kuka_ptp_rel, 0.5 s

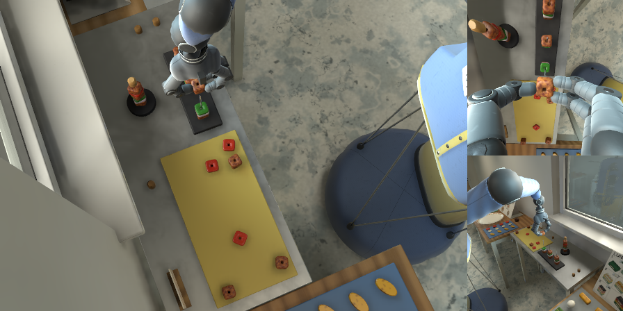R joints 122 35 -118 111 -73 20 -30, 722 -185 203, 1 -1 -100, -98 -22 0, 24, tips 0 -25 158, 15 22 160, -15 21 160. Torso joints 623. Base. Camera 717 325 1342, -4 -28 -96, -99 15 0

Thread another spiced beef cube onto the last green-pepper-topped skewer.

PTP_REL {A1 -3.06, A2 -0.02, A3 -1.39, A4 0.45, A5 2.36, A6 -3.52, A7 0.38}
GRIP(9.7)
SET_torso({t1 0.9})
